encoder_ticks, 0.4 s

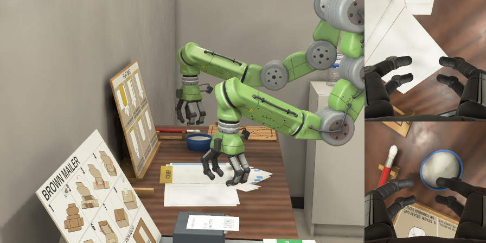R joints 7 8 43 57 53 -138 -78, 554 -259 82, 0 0 -100, -54 84 0, 36, tips 18 -26 131, 18 26 130, -18 26 131, -18 -25 131. L joints 15 -15 30 101 123 148 67, 409 271 52, 6 -5 -100, -78 63 -7, 44, tips 18 30 131, 18 -30 130, -18 -30 131, -18 30 130. Torso joints 734. Base. Camera 359 1881 617, 10 -97 -24, -99 -10 0
2132,2134,2541,2695,2646,477,1163,36,18,-26,131,18,26,130,-18,26,131,-18,-25,131,2221,1876,2384,3198,3451,3735,2811,44,18,30,131,18,-30,130,-18,-30,131,-18,30,130,734,0,0,2048

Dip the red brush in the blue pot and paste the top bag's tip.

2189,2287,2448,2579,2576,584,1236,36,18,-26,131,18,26,130,-18,26,131,-18,-26,131,2221,1876,2384,3198,3451,3735,2811,45,19,30,131,18,-30,130,-18,-30,131,-18,30,131,734,0,0,2048
